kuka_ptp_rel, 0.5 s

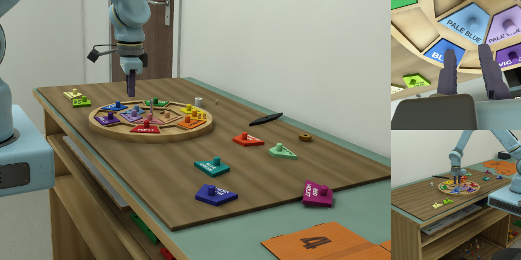R joints -32 36 -5 118 -2 30 30, 456 212 845, 1 0 -100, -27 -96 0, 25. Torso joints 495. Base. Camera 3 -894 1126, 48 82 -31, 87 -50 4

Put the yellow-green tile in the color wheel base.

PTP_REL {A1 -5.06, A2 0.70, A3 8.41, A4 -2.56, A5 -11.53, A6 2.15, A7 -16.50}
